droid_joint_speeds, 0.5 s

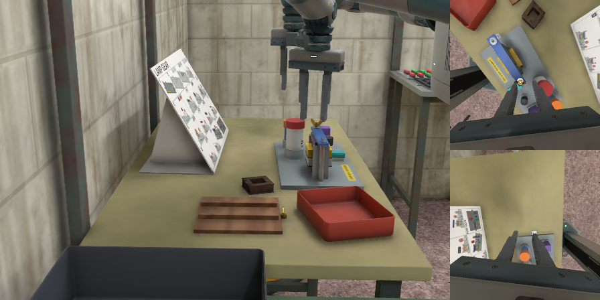R joints 99 77 -96 131 -87 91 -23, 425 -401 168, 0 0 -100, -97 23 0, 39. L joints 104 -7 -103 109 -82 72 0, 391 -156 137, 1 -1 -100, 92 -40 1, 41. Torso joints 740. Base. Camera 562 1195 454, 4 -96 -29, -100 -4 0

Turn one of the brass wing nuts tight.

[0.00, 0.01, 0.00, -0.01, 0.00, 0.00, -0.01, 0.69, -0.01, 0.07, -0.03, -0.10, 0.03, 0.02, 0.06, 0.68, 0.000, 0.000, 0.000, 0.000]
